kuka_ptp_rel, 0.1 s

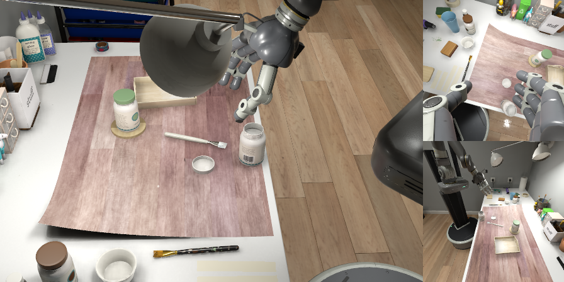R joints -12 -1 4 143 55 25 -13, 441 204 1032, 33 43 -84, 84 -53 5, 90, tips 0 -58 176, 30 56 178, 0 56 178, -30 56 178. Torso joints 778. Camera -70 826 1607, 51 -55 -66, -73 -68 0

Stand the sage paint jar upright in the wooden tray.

PTP_REL {A1 -0.29, A2 0.84, A3 0.49, A4 -0.79, A5 -3.35, A6 -1.78, A7 6.25}
GRIP(92.2)
